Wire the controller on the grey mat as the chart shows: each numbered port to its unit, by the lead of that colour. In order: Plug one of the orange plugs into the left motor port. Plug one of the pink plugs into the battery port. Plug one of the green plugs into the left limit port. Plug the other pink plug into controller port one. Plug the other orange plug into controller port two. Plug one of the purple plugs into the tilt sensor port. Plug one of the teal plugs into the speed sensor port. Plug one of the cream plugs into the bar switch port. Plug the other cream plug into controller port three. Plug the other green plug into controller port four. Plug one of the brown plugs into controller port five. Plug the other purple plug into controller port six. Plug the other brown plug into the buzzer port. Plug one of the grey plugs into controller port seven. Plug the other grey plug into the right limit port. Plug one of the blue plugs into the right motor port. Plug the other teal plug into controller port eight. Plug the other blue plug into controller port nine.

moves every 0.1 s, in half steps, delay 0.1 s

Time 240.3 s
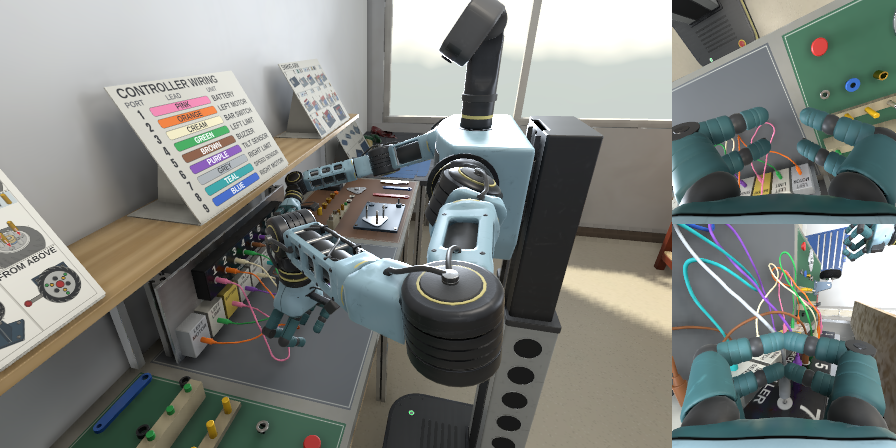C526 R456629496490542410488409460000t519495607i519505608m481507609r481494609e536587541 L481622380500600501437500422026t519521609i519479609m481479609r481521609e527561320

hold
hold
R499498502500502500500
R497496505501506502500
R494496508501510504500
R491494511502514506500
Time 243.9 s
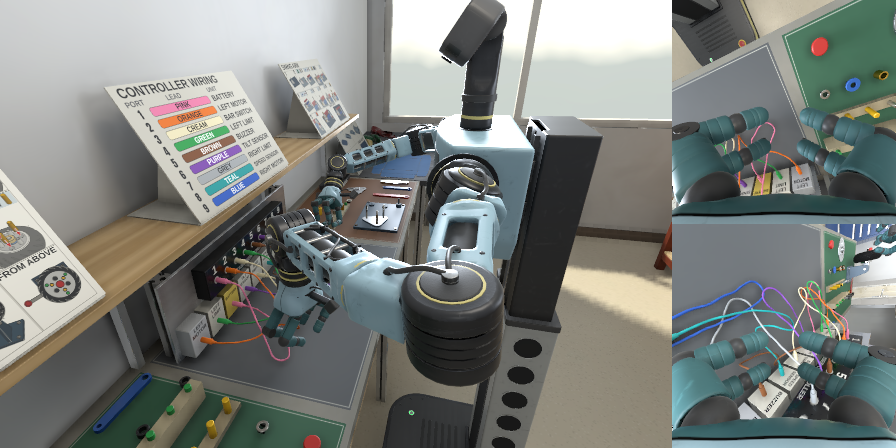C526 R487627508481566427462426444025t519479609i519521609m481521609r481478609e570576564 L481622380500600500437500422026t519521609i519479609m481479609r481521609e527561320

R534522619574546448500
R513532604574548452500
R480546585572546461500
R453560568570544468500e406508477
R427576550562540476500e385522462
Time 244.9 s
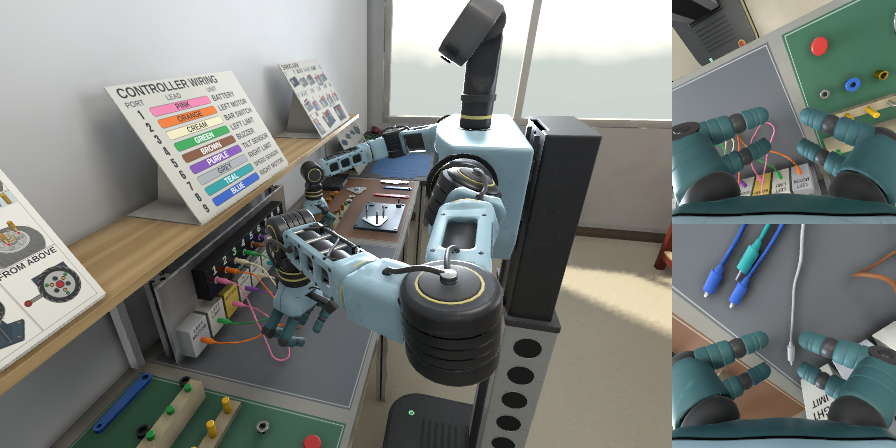C526 R475650537501600498414500449025t519479609i519521609m481522609r481478609e549575556 L480622380500600500437500422026t519521609i519479609m481479609r481521609e527561320

R487528504
hold
hold
hold
hold
hold
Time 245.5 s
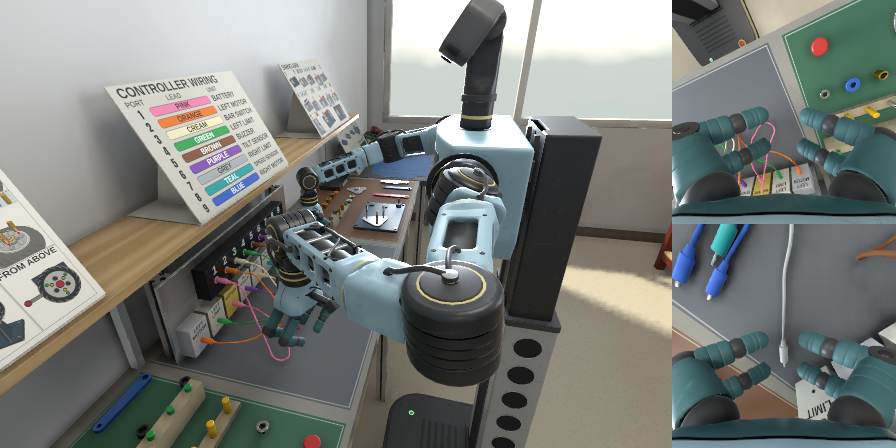C526 R472654538500600499414500449025t519479609i519521609m481522609r481478609e545578553 L481622380500600500437500422026t519521609i519479609m481479609r481521609e527561320

hold
R502514501502500501500t500505500i500496500m500495500r500505500
R504528501503498503500
R504548501505496505500
R504556499508496506500t500502498i500496498m500496498r500503498
R504554499t500501500i500500501m500499500r500500501
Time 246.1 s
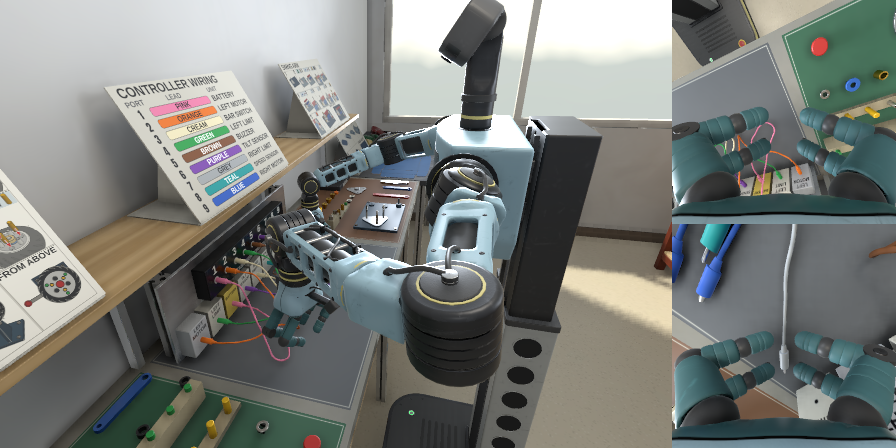C526 R472659539499600501415500448017t519484609i519517609m481517609r481483609e545579552 L481622380500600500437500422026t519521609i519479609m481479609r481521609e527561320

R504544499505500505500i500500501r500501500
R502528501t500499501r500500501
R502514501502500501500
hold
R502500499
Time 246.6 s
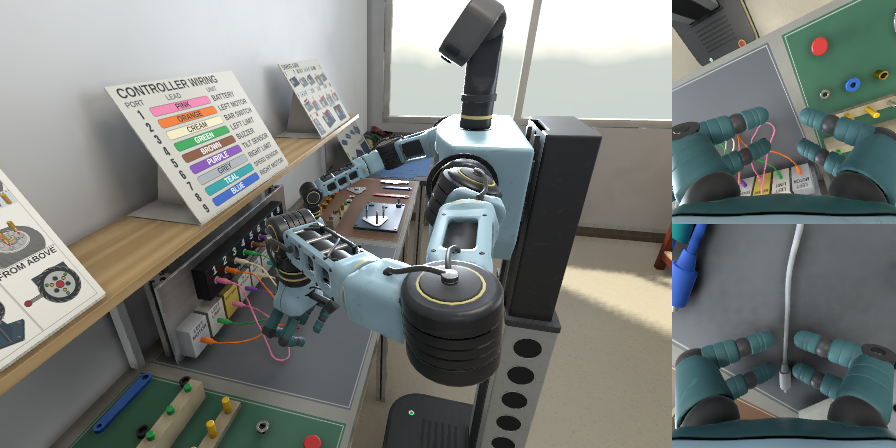C526 R473666539497600505415500447017t519484609i519517609m481516609r481483609e544583551 L481622380500600500437500422026t519521609i519479609m481479609r481521609e527561320

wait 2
Rt500505500i500495500m500495500r500505500
hold
Rt500505500i500495500m500495500r500505500
Rt500505500i500495500m500495500r500505500
Rt500505500i500495500m500495500r500505500
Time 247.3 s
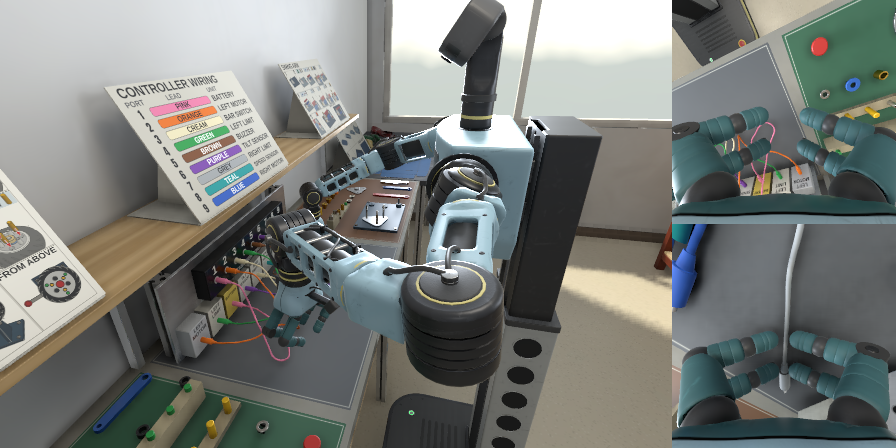C526 R473666539497600505415500447008t519488609i519512609m481512609r481488609e544583550 L481622380500600500437500422026t519521609i519479609m481479609r481521609e527561320

Rt500505500i500495500m500495500r500505500
Rt500505500i500495500m500501500r500499500
Rt500505500i500495500m500501500r500499500
Rt500505499i500494499m500501499
Rt500506499i500494499
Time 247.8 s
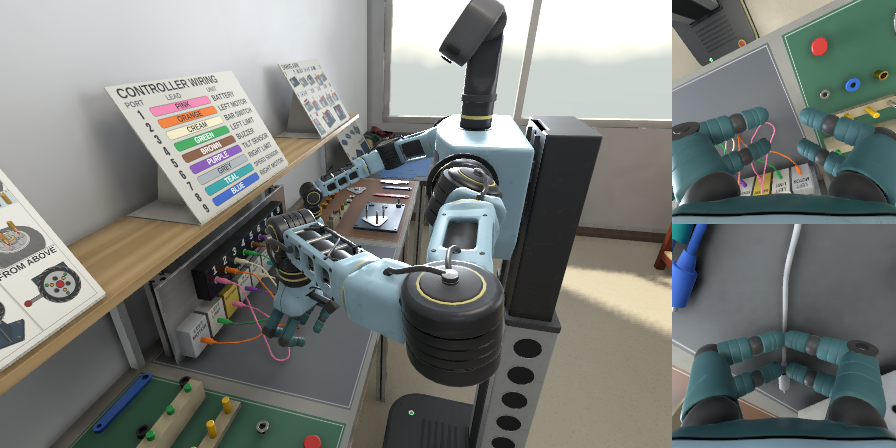C526 R473666538497600505415500447000t519494610i519507610m481510610r481490610e544583550 L481622380500600500437500422026t519521609i519479609m481479609r481521609e527561320

Rt500502498i500497498m500499499r500501499
Rt500506495i500492493m500493496r500507495
Rt500509491i500486487m500487491r500513490
Rt500511490i500484486m500487490r500513490
hold
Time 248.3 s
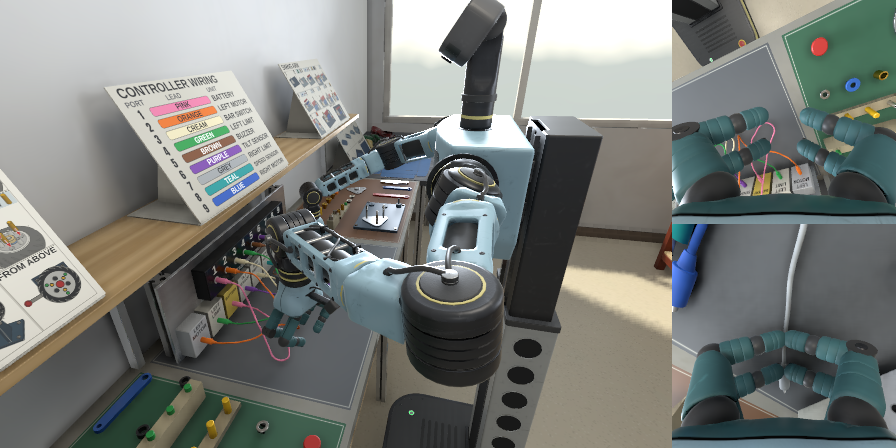C526 R473666538497600505415500447000t519495610i519507610m481508608r481492608e544583550 L481622380500600500437500422026t519521609i519479609m481479609r481521609e527561320

Rt500508493i500487489m500490492r500511492
Rt500501496i500495494m500497496r500503496
Rt500492499i500506498m500505500r500495500
Rt500489499i500509499m500508501r500492501
Rt500489500i500510500m500510502r500491502
Rt500494501i500506501m500506502
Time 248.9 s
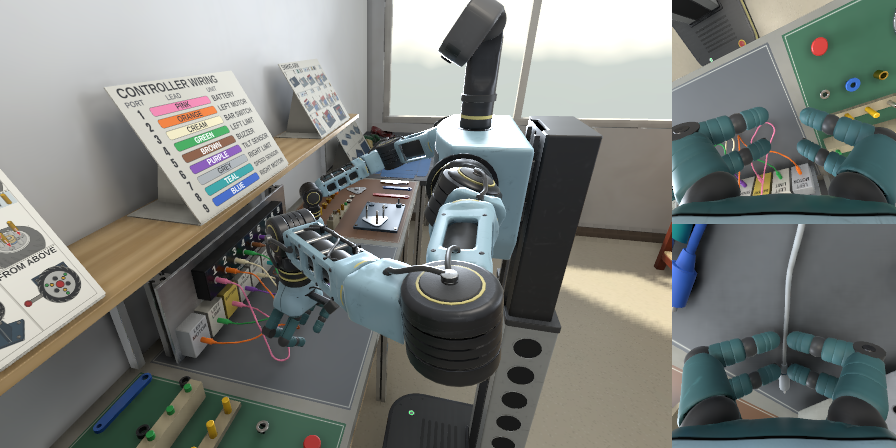C526 R473667539497600505415500447009t519487609i519512608m481512608r481488608e544583550 L480622380500600500437500422026t519521609i519479609m481479609r481521609e527561320

Rt500498501r500497501
hold
Rt500501500
R502500499
R503502497
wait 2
R502500499
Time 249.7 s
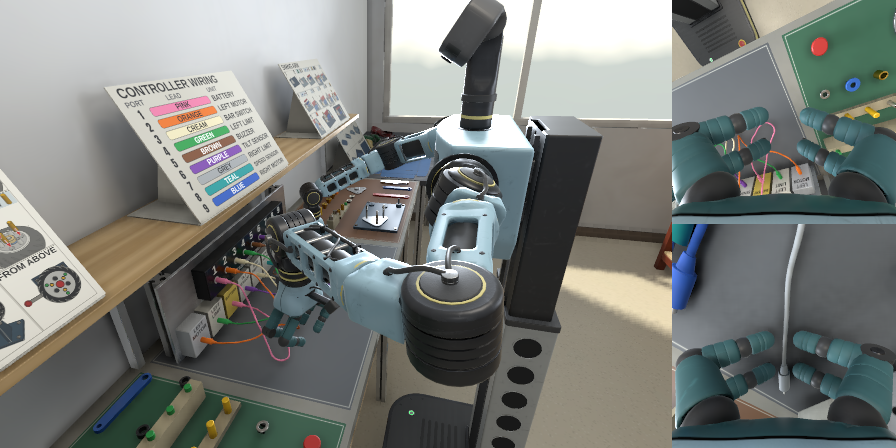C526 R473667538497600505415500447015t519484609i519516609m481517609r481483609e544583550 L481622380500600500437500422026t519521609i519479609m481479609r481521609e527561320

hold
Rt500499500
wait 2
Rt500505500i500495500m500495500r500505500
hold
Rm500495500r500505500
R502498501t500505500i500495500m500495500r500505500
Ri500495501m500495500r500505500
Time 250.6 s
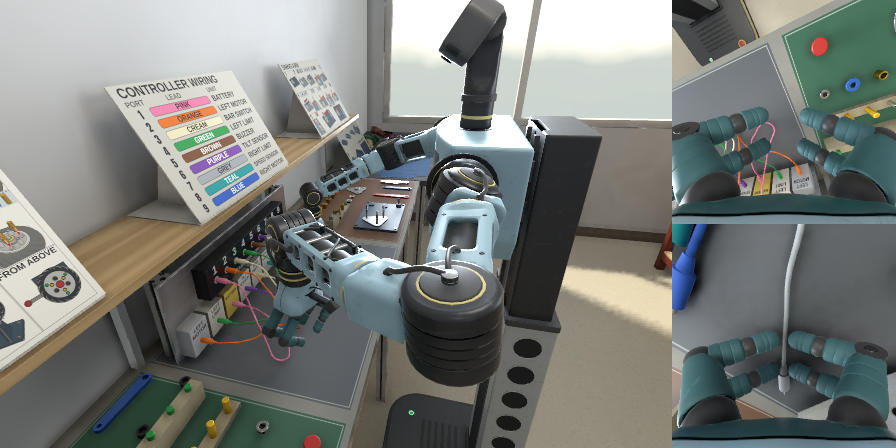C526 R473667538497600505415500447006t519489609i519511609m481512609r481488609e544583550 L481622380500600500437500422026t519521609i519479609m481479609r481521609e527561320

Rt500505501m500495500r500505500
Rt500505500i500495500m500500499r500501500
Rt500505500i500495500m500500499r500500499
Rt500506499i500494499
Rt500506499i500494499
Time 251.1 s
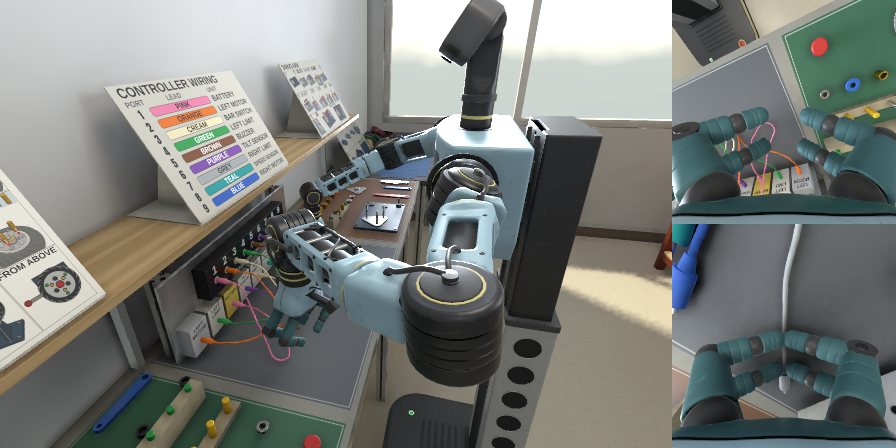C526 R473666538497600505415500447000t519494610i519507611m481510609r481491609e544583550 L481622380500600501437500422026t519521609i519479609m481479609r481521609e527561320

Rt500503498i500496497m500497499r500503499
Rt500505495i500493494m500494496r500506496
Ri500492493m500494496r500507496
Rt500504496i500493495m500496498r500504498
Ri500492495
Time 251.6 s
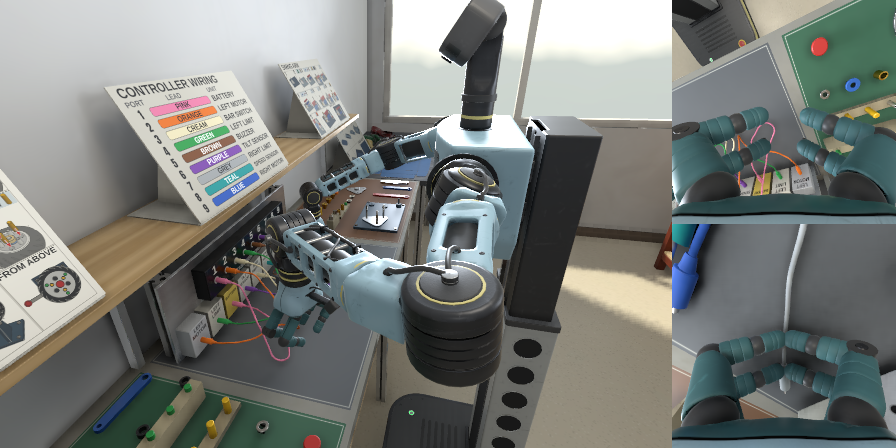C526 R473666538497600505415500447000t519495610i519507611m481508608r481493608e544583550 L481622380500600500437500422026t519521609i519479609m481479609r481521609e527561320

Rt500505496i500492494m500495497r500505497
Rt500506496i500491494r500506497
R502498501t500506495i500490493m500494495r500506496
R502484501t500507495m500493495r500507496
R502468501500498500500i500489492r500507495
R508446500499490498500t500507494m500492494r500508494
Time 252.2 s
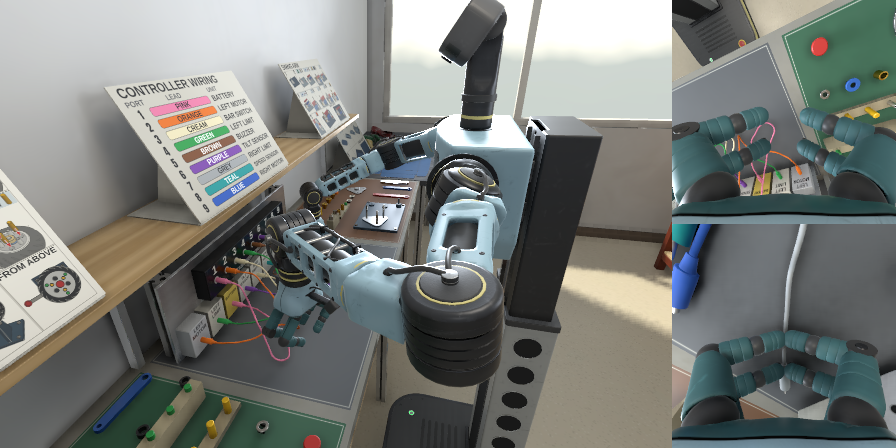C526 R473666538497600505415500447000t519495610i519507611m481508609r481493608e544583551 L480622380500600500437500422026t519521609i519479609m481479609r481521609e527561320

R519436501499476496500t500507495m500493495r500507495
R535440500499456496500m500492495
R552454502498436494500t500508493i500487490m500491493r500509493
R570472499496422495500t500509493i500486489m500490492r500510492e552472537
R577488499495420495500m500489492r500511492
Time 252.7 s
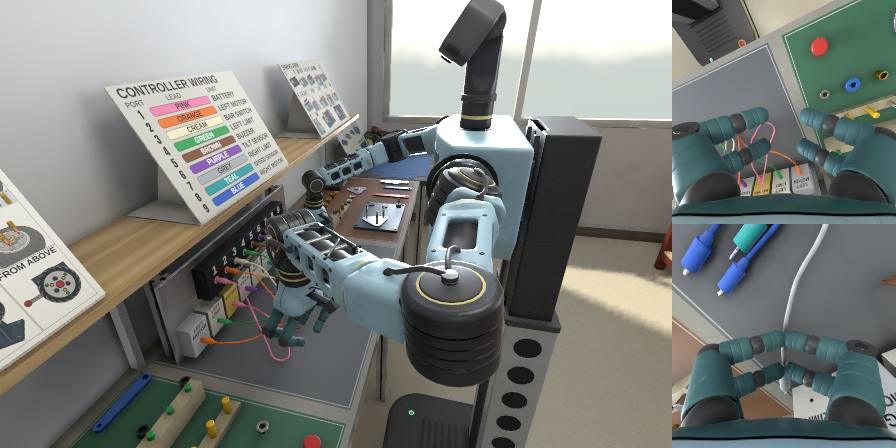C526 R477655538497600504427501432000t519495610i519507610m481508609r481493609e549578556 L481622380500600501437500422026t519521609i519479609m481479609r481521609e527561320

R568498499495426495500t500510492i500486488m500489491r500511491
R551508502495440495500i500485488m500488490r500512491
R524518506497458497500t500510491i500485487r500512490
R500524508497474497500i500484486m500487489r500513489
R482524509
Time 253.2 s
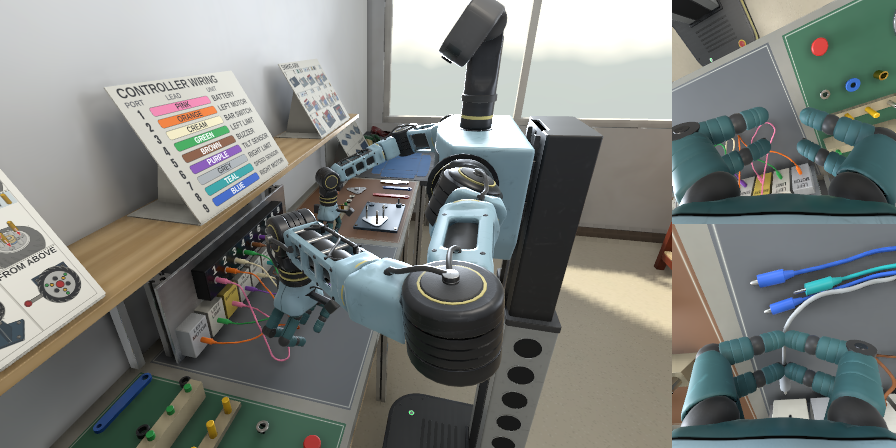C526 R488655538499600500466500406000t519495610i519507610m481508609r481493609e558575561 L481622380500600500437500422026t519521609i519479609m481479609r481521609e527561320

R477518508t500509493i500487490m500490492r500510492
R483510505t500507495i500490492m500492494r500507495
Ri500490493m500493495
hold
hold
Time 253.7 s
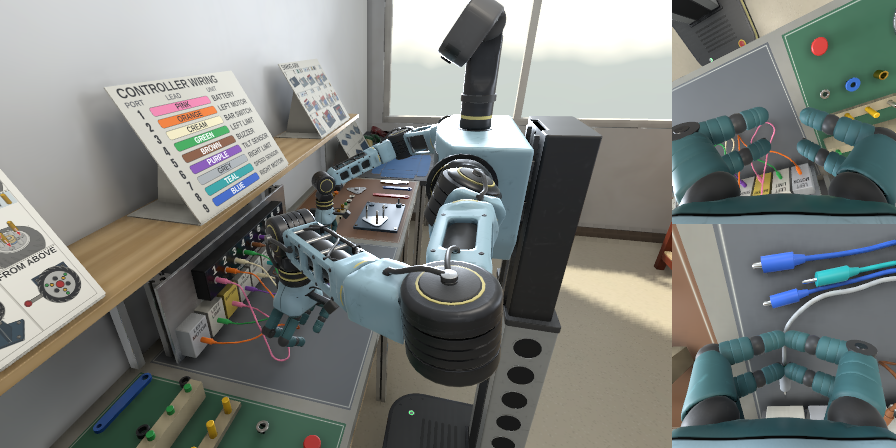C526 R485658540500600499472499404000t519495610i519507610m481508609r481493609e555577559 L480622380500600500437500422026t519521609i519479609m481479609r481521609e527561320

hold
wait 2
R491498505
R476498509
R456498515
R442498516
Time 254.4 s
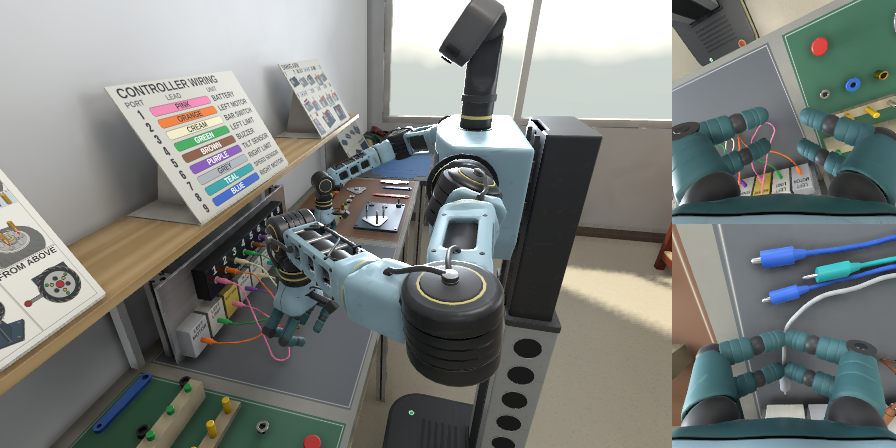C526 R484658540500600500472500404000t519495610i519507611m481508609r481493609e554577558 L481622380500600500437500422026t519521609i519479609m481479609r481521609e527561320

R444498516i500489492m500492494
R454496513t500508493i500488490m500490492r500509493
R473496508t500509492i500486488m500489491r500511491
Rt500510491i500485487m500488489r500512490
Rt500507494i500489491m500491493r500508494
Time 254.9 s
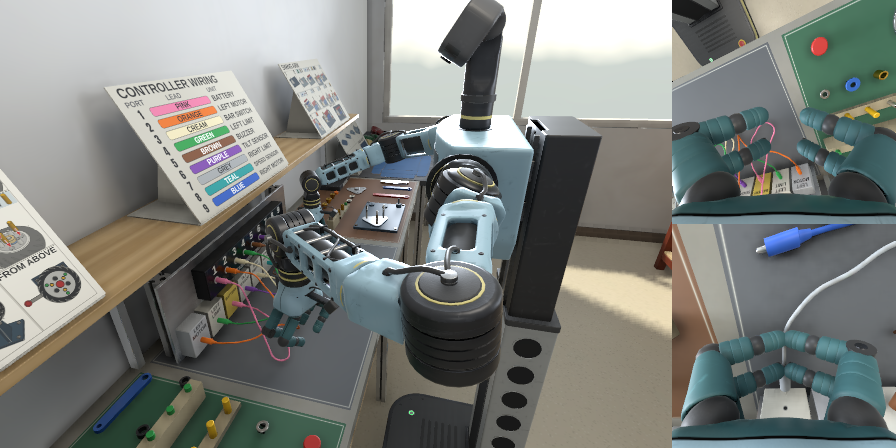C526 R474658543500600499472499404000t519495610i519507610m481508609r481493609e546578553 L480622380500600500437500422026t519521609i519479609m481479609r481521609e527561320

Rt500506495i500490493m500493495r500507495
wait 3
R501498502
R499494502
R495490504
R492486502
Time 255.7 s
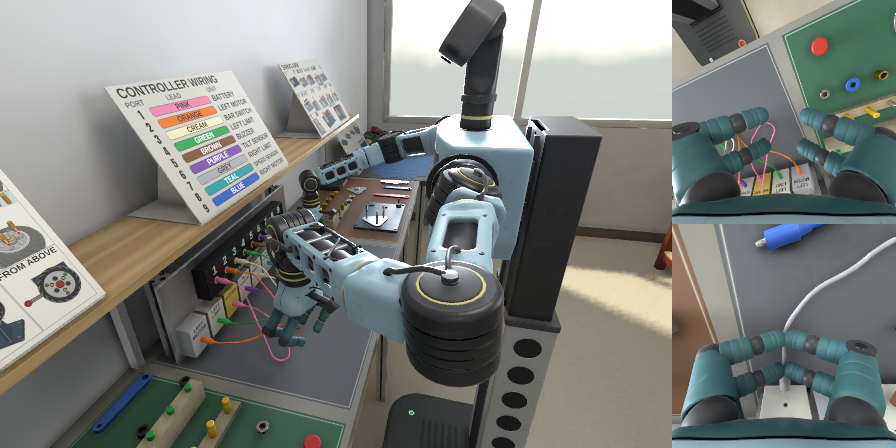C526 R473658544500600500472500404000t519495610i519507611m481508609r481493609e545578553 L481622380500600500437500422026t519521609i519479609m481479609r481521609e527561320

R492486502
R493492504
R491500505
R491504505
R490504503
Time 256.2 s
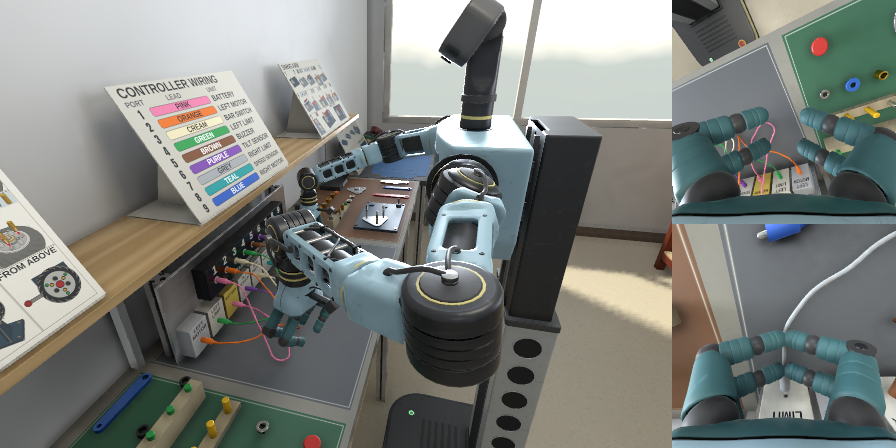C526 R471656544500600499472500404000t519495610i519507611m481508609r481493609e544578552 L481622380500600500437500422026t519521609i519479609m481479609r481521609e527561320

R490500503
R490498503
R488498503
R486498502t500508494i500488491m500491493r500508494
R484500502t500509493i500487489m500490491r500510492
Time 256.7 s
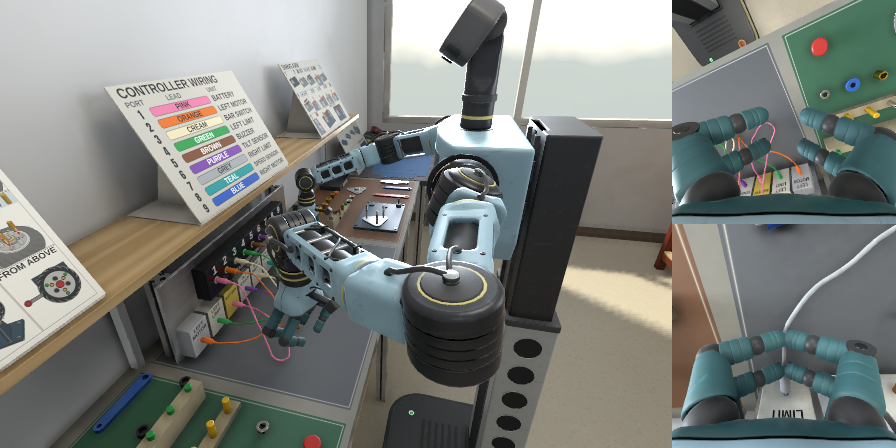C526 R469657545500600500472500404000t519495610i519507611m481508609r481493609e542579551 L481622380500600500437500422026t519521609i519479609m481479609r481521609e527561320

R483498505t500509492i500485488m500488490r500511491
R481498505t500510491i500484486m500487488r500513489
R477498507t500511490i500483485m500486487r500514488
R475498507t500512490i500482484m500485487
R473500508
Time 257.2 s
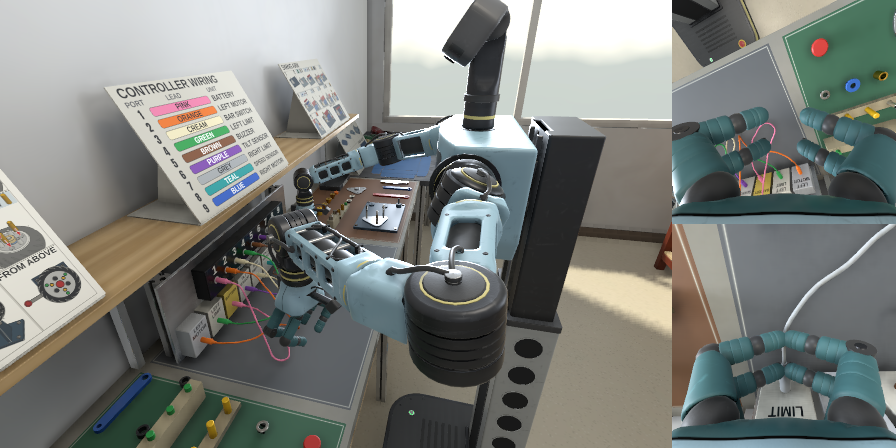C526 R468657545500600500472500404000t519495610i519507610m481508609r481493608e540579549 L481622380500600501437500422026t519521609i519479609m481479609r481521609e527561320

R475500507r500514487
R498500501
hold
hold
hold
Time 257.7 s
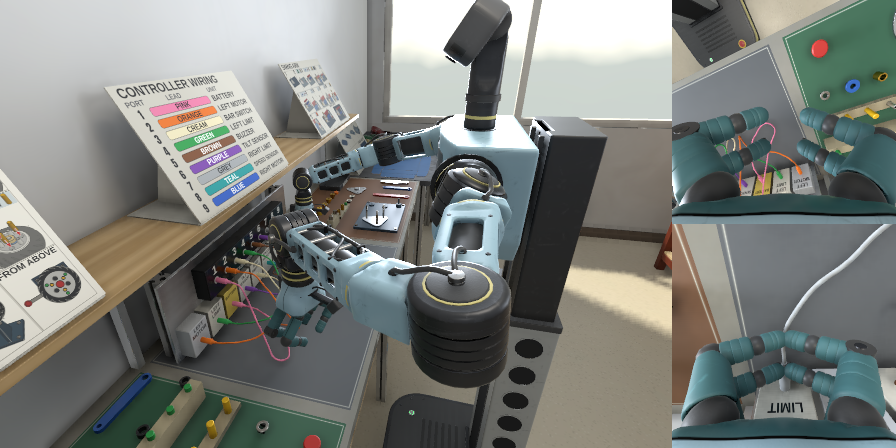C526 R467657545499600500472500404000t519495610i519507610m481508609r481493609e539579548 L481622380499600501437500422026t519521609i519479609m481479609r481521609e527561320

hold
hold
R500500500t500509491i500485486m500487488r500512489
R502498499t500499496i500496493m500497495r500503495
R504494499t500490498i500509497m500509499r500491499
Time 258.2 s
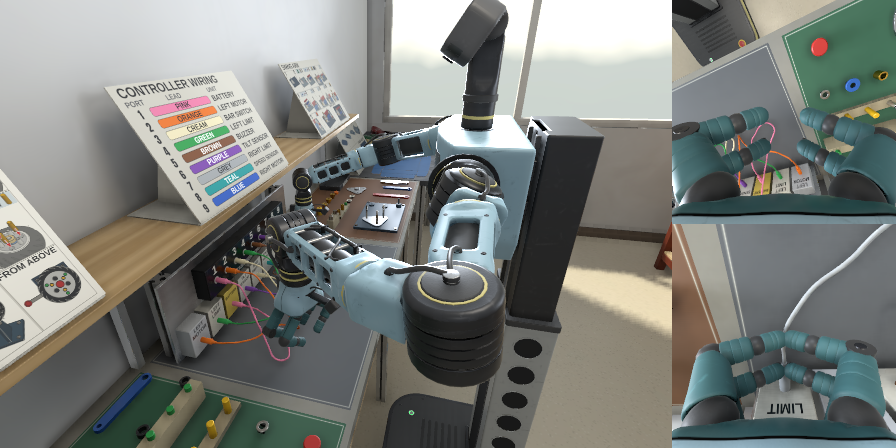C526 R467657545500600500472500404000t519495610i519507610m481508609r481493609e540579549 L481622380500600500437500422026t519521609i519479609m481479609r481521609e527561320

R510488497t500486500i500514500m500514501r500486501
R523478493i500515501m500515501r500485502
R540470489t500492501i500509501m500509501r500491501
R570472482m500503500r500497500
R596478473500502500500
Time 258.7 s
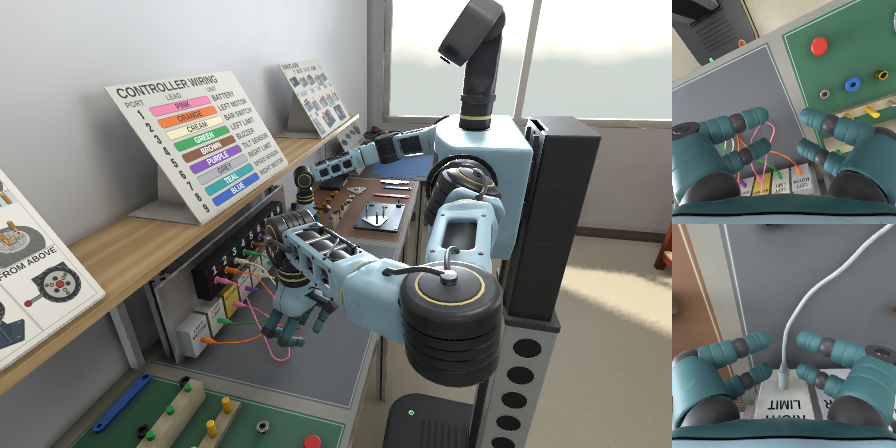C526 R469654544500600500472500404023t519481609i519520609m481521609r481479609e543578552 L480622380500600500438500422026t519521609i519479609m481479609r481521609e527561319

R615484465499514498500
R617482458499530498500
R601470454498564499500e568478533
R576454451498594499500
R548436451498620499500
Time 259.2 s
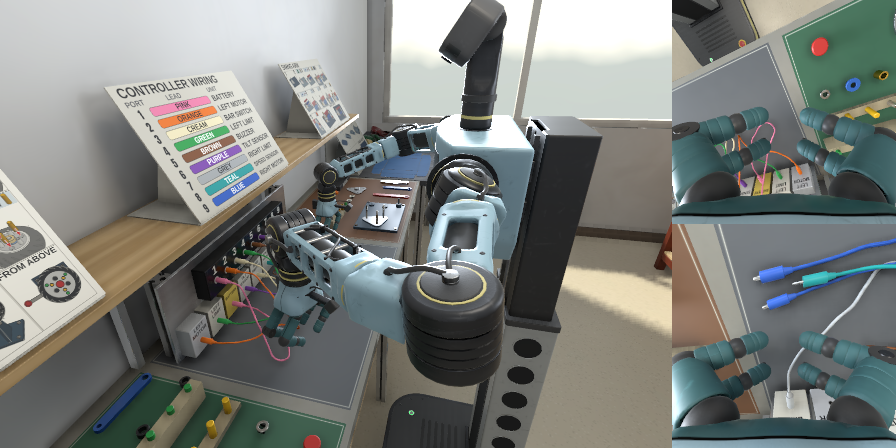C526 R489650538499600501458500409026t519479609i519521609m481522609r481479609e559575561 L481622380500600500437500422026t519521609i519479609m481479609r481521609e527561320

R527430455497632497500
R512442461497630497500
R504464470498620499500
R500498479498596499500
R501530487499570498500
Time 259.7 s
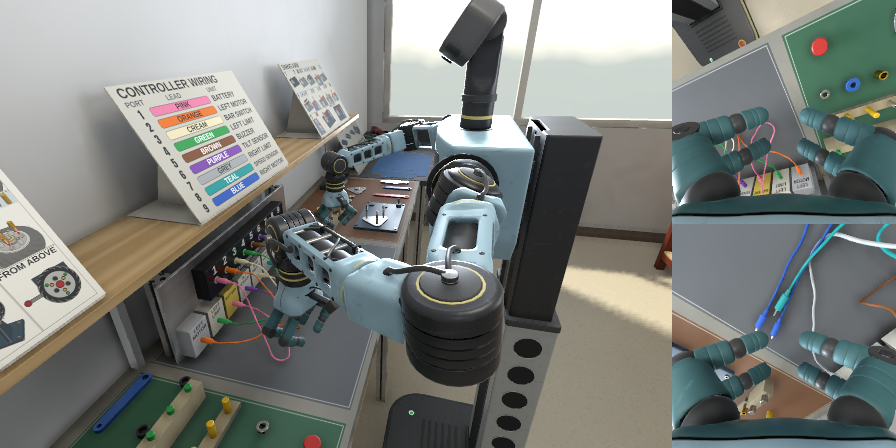C526 R495638529500600500404500471026t519479609i519521609m481522609r481479609e563572563 L481622380500600500437500422026t519521609i519479609m481479609r481521609e527561320

R500562492500542500500
R501582496e487524489
R502580499
R504564499
R504540499
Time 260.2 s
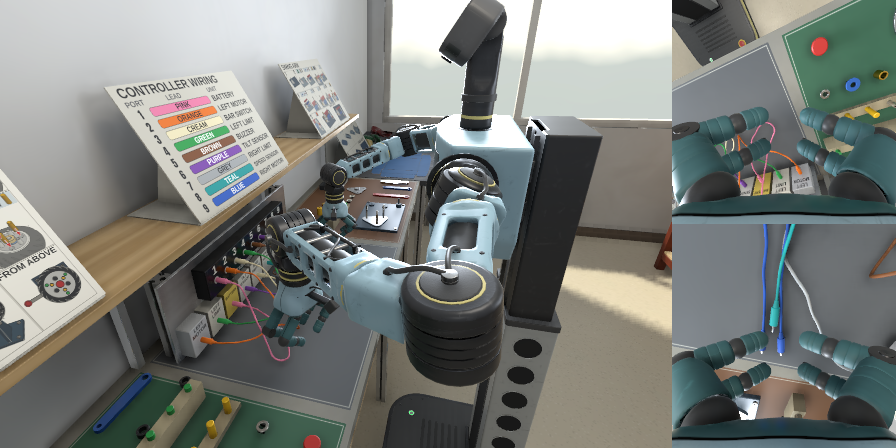C526 R494649527500600500400500503026t519479609i519521609m481522609r481479609e560576561 L480622380500600500437500422026t519521609i519479609m481479609r481521609e527561320

hold
R502506499
hold
hold
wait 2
R501502504490502503500
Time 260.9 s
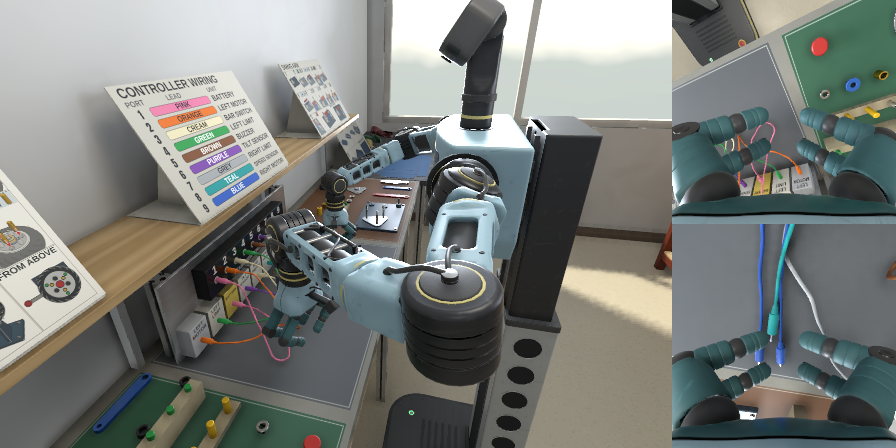C526 R494654527500600500400500502026t519479609i519521609m481522609r481479609e560578561 L481622380500600500437500422026t519521609i519479609m481479609r481521609e527561320

R502504506478502504500
R501508510460504507500
R501508512446504509500
R501512512443504510500
R499514511448504508500
